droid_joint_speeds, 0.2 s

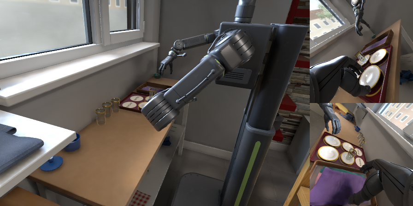R joints 76 85 -93 110 108 -44 -43, 436 -332 151, 0 0 -100, 57 82 0, 70, tips 13 -2 105, 20 80 106, 6 81 105, -8 34 55, -18 33 50. L joints 45 39 -103 130 -19 -57 75, 330 -26 61, 27 -26 -93, -67 64 -37, 38, tips 13 -14 104, 17 -65 105, 4 -65 105, -10 -65 103, -23 -67 92. Torso joints 745. Base. Camera 107 874 514, 28 -86 -43, -94 -34 5

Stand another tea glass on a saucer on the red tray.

[0.00, 0.00, 0.00, 0.00, 0.00, 0.00, 0.00, 0.14, 0.000, 0.000, 0.000, 0.000, 0.000, 0.000, 0.000, 0.000, 0.000, 0.000, 0.000, 0.000, 0.000, 0.000, 0.000, 0.07, 0.01, 0.01, 0.01, 0.11, 0.01, -0.05, 0.51, -0.001, 0.005, 0.000, 0.000, -0.005, 0.000, -0.001, -0.005, 0.000, 0.001, -0.008, 0.000, -0.001, -0.005, 0.002, 0.000, 0.000, 0.000, 0.00]
